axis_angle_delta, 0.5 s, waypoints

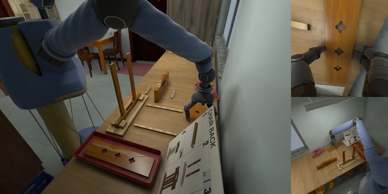R 724 -691 27, 1 0 -100, 81 -59 1, 97, tips 0 -60 177, 15 59 178, -15 59 178. Base. Camera 229 -1143 587, 30 78 -55, 92 -40 -6

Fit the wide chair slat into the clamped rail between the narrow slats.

position: 0.0 0.0 -0.5; rotation: -0.10 -0.99 0.02 0.1; gripper: 9.7; thumb: 0.0 0.0 0.0; index: 0.0 0.0 0.0; middle: 0.0 0.0 0.0
base: 0.0 0.0 0.0
